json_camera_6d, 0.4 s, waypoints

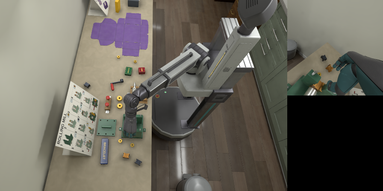R -68 217 1205, -8 44 89, 1 90 -44, 42, tips 15 20 122, 21 76 123, 4 76 123, -13 76 119, -27 77 107. Base. Camera 1370, 6 -47 -88
{"arm": {"position": [-0.068, 0.217, 1.205], "rotation": [0.996, 0.024, 0.082, 0.015, 0.897, -0.442], "gripper": 0.042, "thumb": [0.015, 0.020, 0.122], "index": [0.021, 0.076, 0.123], "middle": [0.004, 0.076, 0.123], "ring": [-0.013, 0.076, 0.119], "little": [-0.027, 0.077, 0.107]}, "base": [0.000, 0.000, 0.000]}

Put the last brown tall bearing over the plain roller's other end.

{"arm": {"position": [-0.090, 0.304, 1.193], "rotation": [0.994, 0.103, 0.032, -0.082, 0.918, -0.389], "gripper": 0.044, "thumb": [0.015, 0.019, 0.122], "index": [0.021, 0.077, 0.123], "middle": [0.004, 0.077, 0.123], "ring": [-0.013, 0.077, 0.119], "little": [-0.027, 0.079, 0.107]}, "base": [0.000, 0.000, 0.000]}
